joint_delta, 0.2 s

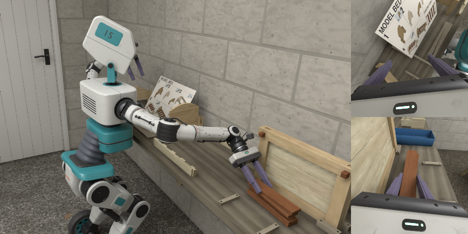R joints 52 99 -64 85 -139 78 99, 295 -845 63, -8 -81 -58, -99 15 -8, 48. L joints 104 65 -55 100 -65 111 -11, 405 292 269, 22 -36 -91, -85 -52 0, 128. Torso joints 195. Base. Camera -620 -1386 731, 59 72 -36, 78 -62 4

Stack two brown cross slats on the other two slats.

R498498499498495499503490 B500500500
